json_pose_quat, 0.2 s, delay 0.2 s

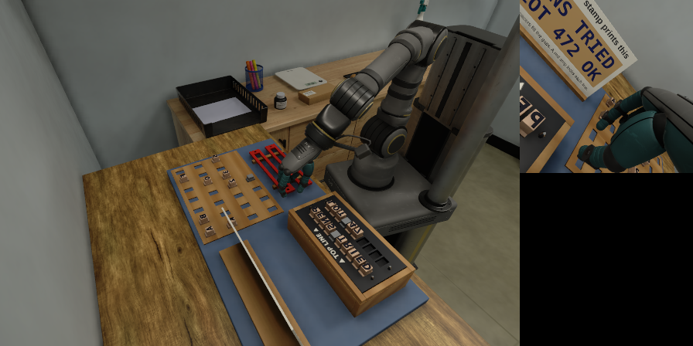R 421 189 113, 7 -6 -100, 98 18 6, 10, tips 19 20 105, 17 58 106, 5 28 69. Base. Camera 601 609 550, -19 -73 -65, -96 27 -1
{"arm": {"position": [0.421, 0.189, 0.113], "rotation": [0.048, 0.640, 0.767, 0.000], "gripper": 0.010, "thumb": [0.019, 0.020, 0.105], "index": [0.017, 0.058, 0.106], "middle": [0.005, 0.028, 0.069]}, "base": [0.000, 0.000, 0.000]}

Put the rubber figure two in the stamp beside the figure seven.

{"arm": {"position": [0.486, 0.098, 0.089], "rotation": [0.025, 0.635, 0.772, 0.002], "thumb": [0.020, 0.020, 0.105], "index": [0.018, 0.058, 0.106]}}
